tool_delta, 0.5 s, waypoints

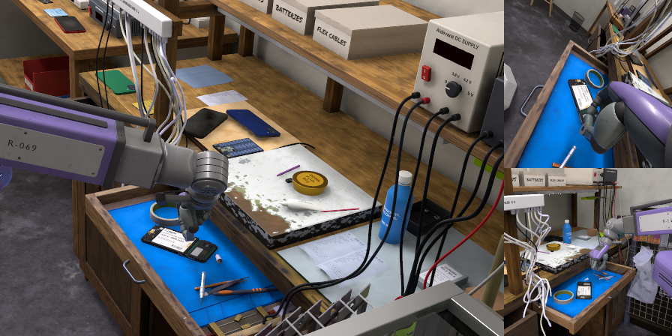R -49 852 1233, 4 100 -6, -27 6 96, 0, tips 18 41 103, 20 52 102, 6 33 79, -8 29 71, -17 31 64. Camera 934, 5 48 88, 99 -10 0

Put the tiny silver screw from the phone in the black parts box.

R427489461500493538500t500501500i500498499m500500500r500500499l501500500
